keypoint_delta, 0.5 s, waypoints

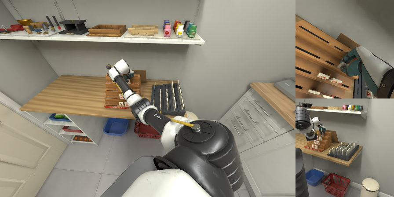R -171 490 684, -6 100 6, 14 -5 99, 2, tips 15 37 124, 24 54 125, 7 54 125, -10 43 56, -22 42 51. Base. Head -45 46. Camera 686, 0 72 70, 100 0 0

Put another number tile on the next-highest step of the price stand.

R501501501499501490502500509t500495500i500504500m500505500r500500500l500500500 B500500500 E501500
